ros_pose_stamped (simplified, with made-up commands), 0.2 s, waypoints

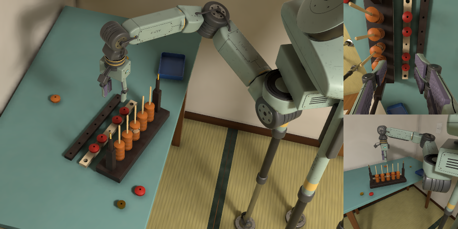R 713 -195 963, 0 0 -100, 77 -64 0, 50. Base. Camera 886 1045 2300, -19 -63 -75, -98 21 7
pose: {position: {x: 0.7131, y: -0.1945, z: 0.9633}, orientation: {x: 0.906, y: 0.423, z: 0.002, w: 0.002}}
gripper: {position: 0.0505}
base: {forward: 0.0000, left: 0.0000, turn_left: 0.000}

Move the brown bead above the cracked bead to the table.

pose: {position: {x: 0.6927, y: -0.1789, z: 0.9933}, orientation: {x: 0.906, y: 0.422, z: 0.000, w: 0.001}}
